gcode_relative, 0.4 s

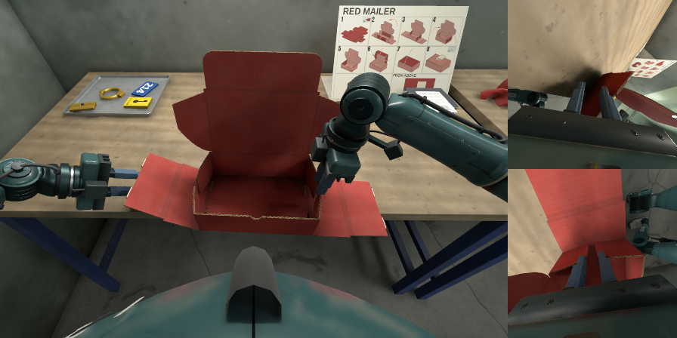R 430 -144 863, 2 11 -99, -100 6 -1, 23. L 457 260 829, 39 -76 -53, 47 -33 82, 28. Base. Head 0 48. Camera 107 0 1266, 67 0 -74, 0 -100 0

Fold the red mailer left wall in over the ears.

T1 G91 G1 X0.0 Y0.0 Z0.0 A0.0 B0.0 C0.0 S24.0
T2 G91 G1 X-5.1 Y-21.9 Z27.4 A2.1 B-7.6 C-5.2 S62.5
